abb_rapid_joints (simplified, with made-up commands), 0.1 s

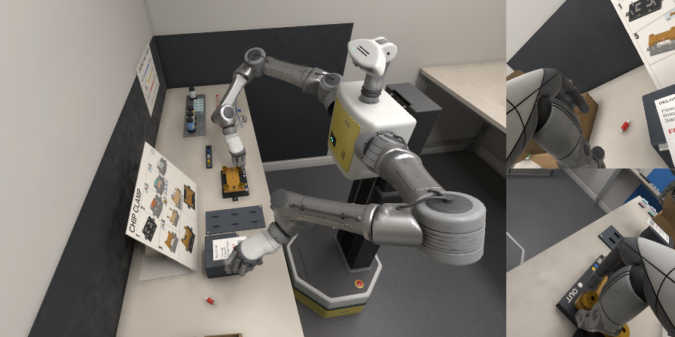R joints 83 64 -99 102 -46 46 104, 514 -128 57, 0 0 -100, -24 97 0, 21, tips 14 25 134, 17 77 136, 7 47 80, -11 44 72. L joints 113 95 -122 128 -144 58 -82, 565 419 143, 32 11 -94, -89 -32 -34, 34, tips 14 -16 125, 16 -86 127, 7 -47 80, -11 -43 71. Torso joints 727. Base. Camera 571 818 891, -9 -73 -67, -99 14 -2
T_ROB_R: MoveAbsJ [82.9,63.9,-98.8,101.8,-46.5,45.7,104.3], v10, fine, tool0;
T_ROB_R: g_MoveTo 21.0;
T_ROB_R: Set_thumb [14.3,24.8,134.0];
T_ROB_R: Set_index [16.5,76.8,135.6];
T_ROB_R: Set_middle [7.0,47.4,80.4];
T_ROB_R: Set_ring [-10.8,43.9,71.5];
T_ROB_L: MoveAbsJ [113.1,95.2,-122.0,128.0,-144.0,57.6,-82.1], v10, fine, tool0;
T_ROB_L: g_MoveTo 34.0;
T_ROB_L: Set_thumb [13.7,-16.2,125.4];
T_ROB_L: Set_index [16.1,-85.6,126.5];
T_ROB_L: Set_middle [6.6,-47.2,80.0];
T_ROB_L: Set_ring [-10.6,-43.2,70.8];
Set_torso [726.8];
Set_base [0.0,0.0,0.0];

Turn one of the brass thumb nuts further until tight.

T_ROB_R: MoveAbsJ [83.9,63.7,-98.4,101.1,-45.9,46.7,104.7], v80, fine, tool0;
T_ROB_R: g_MoveTo 20.6;
T_ROB_R: Set_thumb [13.9,24.6,133.9];
T_ROB_R: Set_index [16.5,76.3,135.5];
T_ROB_R: Set_middle [6.9,47.4,80.6];
T_ROB_R: Set_ring [-10.8,43.9,71.6];
T_ROB_L: MoveAbsJ [113.1,95.3,-122.0,128.0,-144.0,57.6,-82.2], v10, fine, tool0;
T_ROB_L: g_MoveTo 34.1;
T_ROB_L: Set_thumb [13.4,-15.5,125.5];
T_ROB_L: Set_index [16.3,-85.3,126.0];
T_ROB_L: Set_middle [6.6,-47.2,80.1];
T_ROB_L: Set_ring [-10.6,-43.2,70.4];
